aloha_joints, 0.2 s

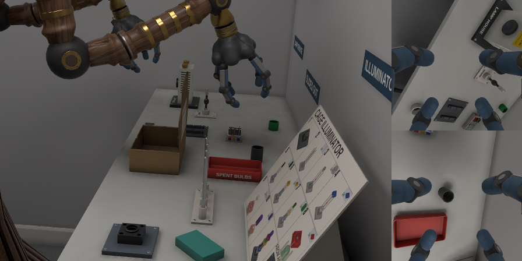R joints 25 6 -19 111 2 -93 63, 666 -312 206, 41 -4 -91, 33 -92 19, 98, tips 0 -59 179, 59 0 179, 0 59 179, -59 0 179. L joints -73 -24 56 126 11 -90 -105, 543 230 190, 40 -1 -92, 59 77 25, 89, tips 0 55 179, 55 0 179, 0 -55 179, -55 0 179. Torso joints 628. Base. Camera -120 -1523 565, 43 84 -32, 90 -44 5
[-1.273, -0.411, 0.974, 2.204, 0.184, -1.566, -1.824, 0.46, 0.000, 0.055, 0.179, 0.055, 0.000, 0.179, 0.000, -0.055, 0.179, -0.055, 0.000, 0.179, 0.429, 0.104, -0.325, 1.942, 0.031, -1.618, 1.099, 0.50, 0.000, -0.059, 0.179, 0.059, 0.000, 0.179, 0.000, 0.059, 0.179, -0.059, 0.000, 0.179, 0.628, 0.000, 0.000, 0.000]

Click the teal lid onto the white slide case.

[-1.273, -0.411, 0.973, 2.205, 0.183, -1.566, -1.823, 0.46, 0.000, 0.055, 0.179, 0.055, 0.000, 0.179, 0.000, -0.055, 0.179, -0.055, 0.000, 0.179, 0.483, 0.078, -0.282, 2.021, 0.018, -1.666, 0.950, 0.51, 0.000, -0.059, 0.179, 0.059, 0.000, 0.179, 0.000, 0.060, 0.179, -0.060, 0.000, 0.179, 0.628, 0.000, 0.000, 0.000]
